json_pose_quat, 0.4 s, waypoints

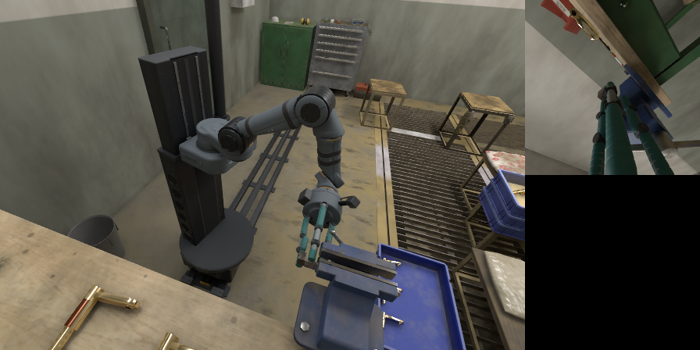R 604 -290 968, 23 -97 0, 1 0 -100, 34. Base. Camera 652 -594 1449, -40 65 -64, 83 55 4
{"arm": {"position": [0.604, -0.290, 0.968], "rotation": [0.085, -0.080, 0.702, -0.703], "gripper": 0.034}, "base": [0.000, 0.000, 0.000]}

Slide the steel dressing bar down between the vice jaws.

{"arm": {"position": [0.606, -0.289, 0.967], "rotation": [0.089, -0.079, 0.702, -0.702], "gripper": 0.000}}
